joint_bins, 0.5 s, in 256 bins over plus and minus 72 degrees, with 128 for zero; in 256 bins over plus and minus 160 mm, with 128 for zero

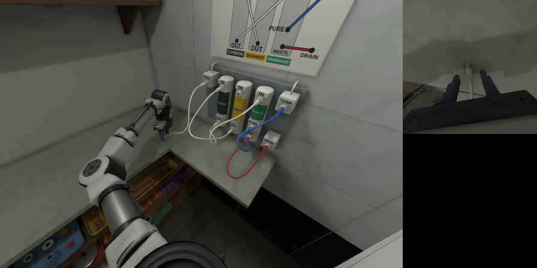R joints -32 82 76 74 -73 -101 -95, 868 -27 36, 7 7 -100, 82 -57 1, 46. Torso joints 574. Base. Head -19 41. Camera 250 -27 554, 72 -24 -66, -32 -95 0

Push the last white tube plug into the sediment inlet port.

128 127 128 128 129 129 128 107 128 128 128 128 128 128
